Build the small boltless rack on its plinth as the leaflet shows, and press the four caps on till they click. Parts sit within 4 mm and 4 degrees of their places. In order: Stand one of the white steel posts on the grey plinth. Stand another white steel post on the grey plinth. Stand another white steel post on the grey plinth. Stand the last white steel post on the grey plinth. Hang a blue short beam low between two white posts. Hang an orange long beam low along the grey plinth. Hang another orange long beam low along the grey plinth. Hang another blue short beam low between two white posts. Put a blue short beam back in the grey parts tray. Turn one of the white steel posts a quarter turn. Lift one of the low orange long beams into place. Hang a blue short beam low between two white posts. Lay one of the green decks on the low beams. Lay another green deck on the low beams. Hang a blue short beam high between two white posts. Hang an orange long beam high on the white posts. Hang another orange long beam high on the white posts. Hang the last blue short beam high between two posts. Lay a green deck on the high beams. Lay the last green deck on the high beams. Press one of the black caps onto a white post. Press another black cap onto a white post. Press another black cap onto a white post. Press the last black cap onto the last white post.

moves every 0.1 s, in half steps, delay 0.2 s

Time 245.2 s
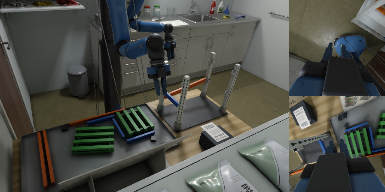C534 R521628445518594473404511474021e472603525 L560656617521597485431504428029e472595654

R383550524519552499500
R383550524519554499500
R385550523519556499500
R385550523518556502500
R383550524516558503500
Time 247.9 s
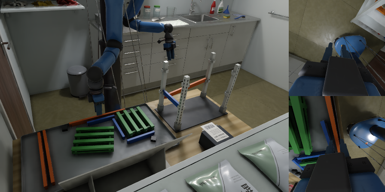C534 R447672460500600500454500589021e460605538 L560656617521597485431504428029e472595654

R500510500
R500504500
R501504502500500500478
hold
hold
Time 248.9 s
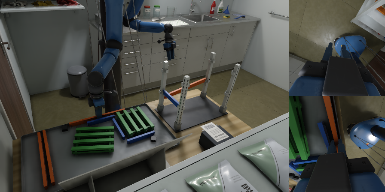C534 R447677460500600500454500589011e460605538 L560656617521597485431504428029e472595654

R500458500
R500434500500498500500
R504418499499490498500
R519428495501466496500
R534446494500444494500
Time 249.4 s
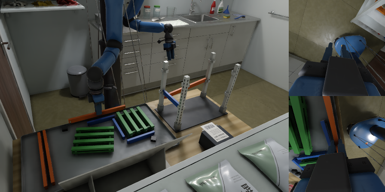C534 R447666460500600500453500588011e460605539 L560656617521597485431504428029e472595654

R542464491500434494500
R544474492499430492500
R547480494497430492500
R549480495497430492500
R554480497495430493500
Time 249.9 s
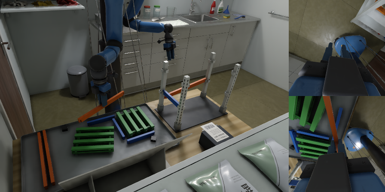C534 R457654458506600501413505549011e460605537 L560656617521597485431504428029e472595654

R557480498495432493500
R558480500495430493500
R560480501495430491500
R562482505495430491500
R562482507493430494500
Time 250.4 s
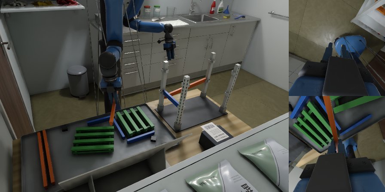C534 R472649457511599502402511484011e461605534 L560656617521597485431504428029e472595654

R563482509492432495500
R565480510491432493500
R568478511493430492500
R572478510491430493500
R578476510488432491500
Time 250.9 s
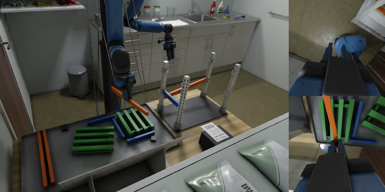C534 R490644459515599504434513426011e464604532 L560656617521597485431504428029e472595654

R586472509488432490500
R601466508488434490500
R613462507488440490500
R621460505489452493500
R625460505490464497500
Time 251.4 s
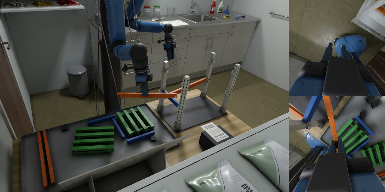C534 R514636462520598504493506400011e470603526 L559656617521597485431504428029e472595654

R623468517492470503500
R620478531492474507500
R617494540490474512500
R614506544490474514500
R607516537495480515500
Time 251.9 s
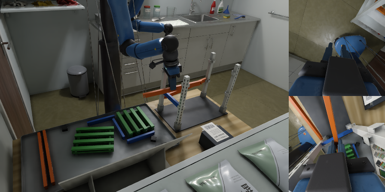C534 R548629466516599502526498403011e488597518 L560656617521597485431504428029e472595654

R601524525497488514500
R590528514498494513500
R579526505499498509500
R558518502499500504500
R539510503
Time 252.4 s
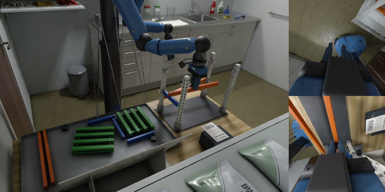C534 R576635474501600500540499408011e509586515 L560656617521597485431504428029e472595654

R520504501500500500500
hold
hold
hold
hold
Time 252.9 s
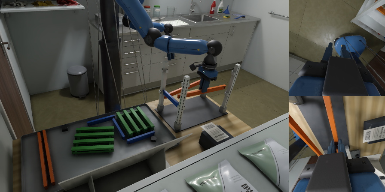C534 R583637475500600500541500409011e514582514 L560656617521597485431504428029e472595654

hold
hold
hold
R507502485
R515506471502502499500
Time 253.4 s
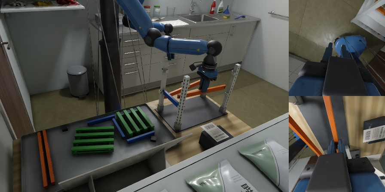C534 R583637474500600500540500409011e514582514 L560656617521597485431504428029e472595654

R518506472502500499500
R516506479500498500500
R513506484500494500500
R510504486500490500500
R504502488500490500500
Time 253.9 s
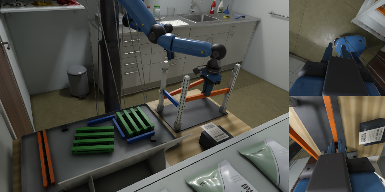C534 R587639468499600501541501409011e518576510 L560656617521597485431504428029e472595654

R501504491500492500500
R499506496
R500506500
R500510500
R500512500
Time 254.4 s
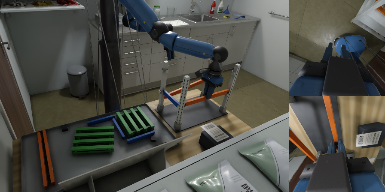C534 R588641466499600501547501412011e521571507 L560656617521597485431504428029e472595654

R500512500
R501512502
R500508500
R500506500
hold
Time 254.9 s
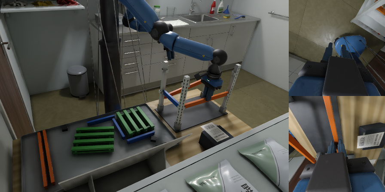C534 R588645466499600501547501412011e522571507 L560656617521597485431504428029e472595654

hold
hold
R498502501500500500500
hold
hold
